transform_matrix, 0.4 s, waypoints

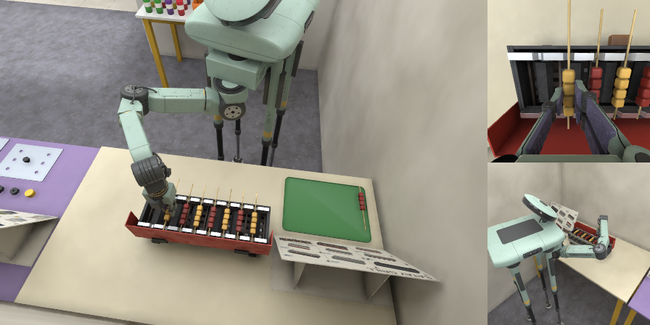R 693 -20 158, 0 0 -100, -28 96 0, 18. Base. Camera 926 350 985, -52 -21 -83, -41 91 2
matrix: -0.961 -0.278 -0.002 0.693 -0.278 0.961 0.000 -0.020 0.002 0.001 -1.000 0.158; gripper: 0.018
base: 0.000 0.000 0.000

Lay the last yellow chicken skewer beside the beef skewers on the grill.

matrix: -0.961 -0.278 0.000 0.693 -0.278 0.961 0.001 -0.020 0.000 0.002 -1.000 0.137; gripper: 0.014
